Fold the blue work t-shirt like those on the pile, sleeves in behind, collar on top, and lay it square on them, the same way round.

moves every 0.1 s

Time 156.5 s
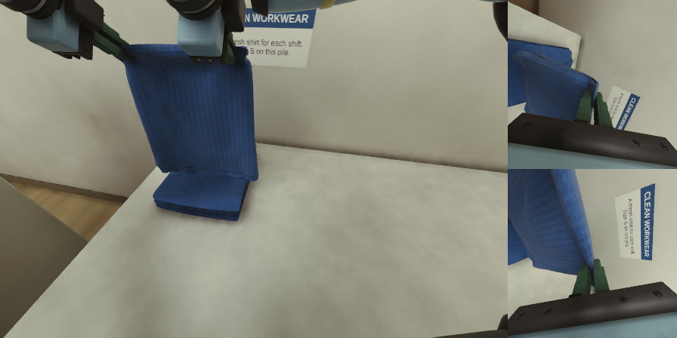C543 R490523347514562577511422561008e557497288 L439523355514562577511422561008e383531269 E494543

hold
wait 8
R500500504501500499500 L500500504501500500500
R500500509502500499500 L499500509502500499500
R500500514504499499500 L499500514504499499500
R500499517506498499500 L500499517506499499500
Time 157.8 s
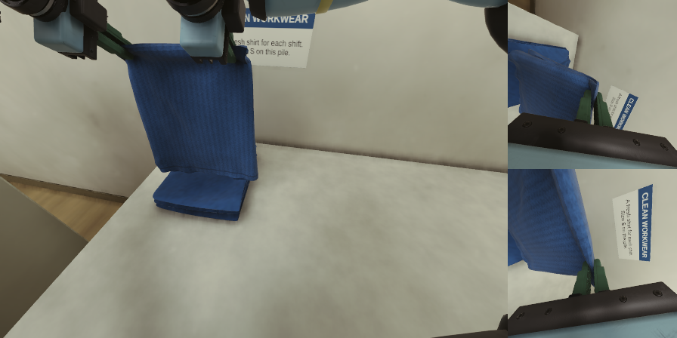C543 R490523350514560579510420559008e557498289 L439523359514560579510420559008e384531270 E494543

R500499520507498499500 L500499520507499499500
R500498522508499499500 L499499522508500499500
R500499523508499498500 L499499523508500498500
R499499524508498498500 L499499524508499498500
R499499524508498499500e497503502 L499499525508499499500
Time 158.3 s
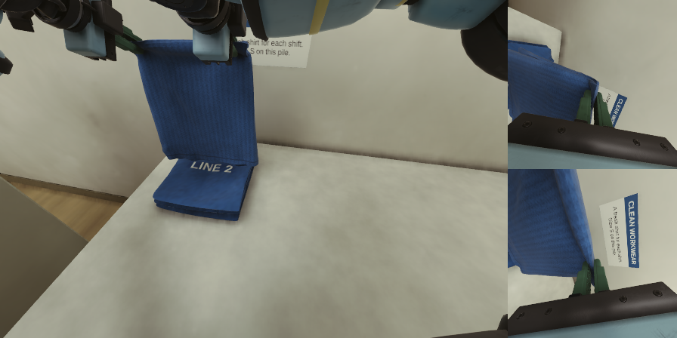C543 R489522362513548587507412548007e556501291 L439522370515548586508412548008e386535273 E494543

R500498524508499499500 L499499524508500499500
R500498524509499498500 L499499524509500498500
R500499524509498498500 L499499524509499498500
R500499524508498499500 L499499524508499498500
R501499524508499499500 L501500523507500499500
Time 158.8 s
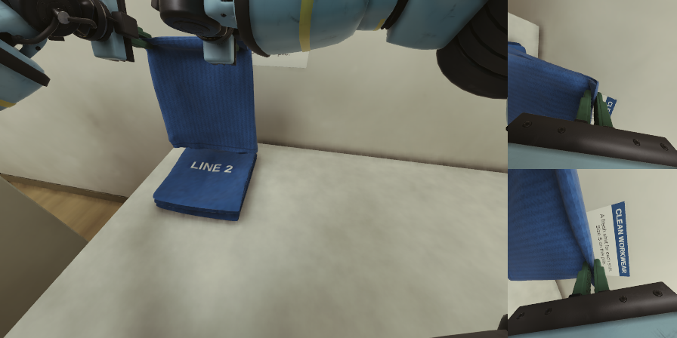C543 R489522375512535593504406535007e554504293 L439522384516535592506406535008e390538276 E494543

R501500524507499499500 L500501523507500499500
R501501523506499499500 L501501523506500499500
R502501523505499499500 L501502523505500499500
R502502523505499500500 L501502523505499499500
R502502523505499500500e494509503 L501502523505499499500
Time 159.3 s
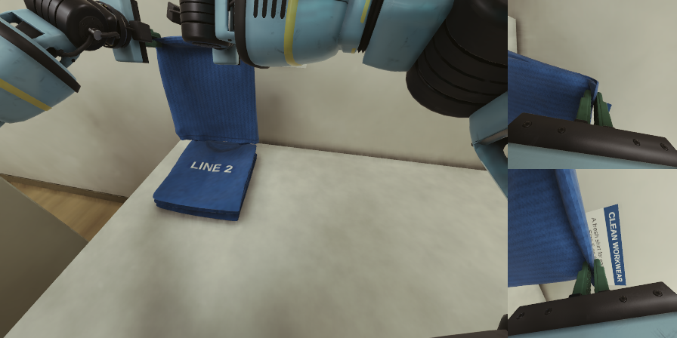C543 R490523387511526596503403525007e551510296 L440523396516526595504403525008e397541281 E494543

R502502523505499499500e492508502 L501502523505500499500
R502501523506499499500 L501502523505500499500
R502502523506499500500 L501502523506500499500
R502503523505499500500 L501502523506499499500
R502502523505499499500 L501503523505499499500
